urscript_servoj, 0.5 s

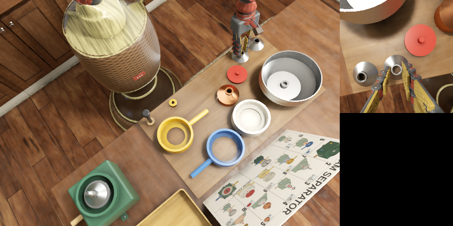R joints -53 32 15 109 -23 22 -102, 380 396 50, 16 -2 -99, -8 -100 1, 28. Torso joints 190. Camera 764 -96 939, -34 10 -94, 54 83 -11
servoj([-0.9277, 0.5632, 0.2531, 1.8975, -0.3986, 0.3877, -1.7717])
rq_move(202)
set_torso([0.190])

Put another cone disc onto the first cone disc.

servoj([-0.9278, 0.5659, 0.2533, 1.8957, -0.3986, 0.3886, -1.7716])
rq_move(222)
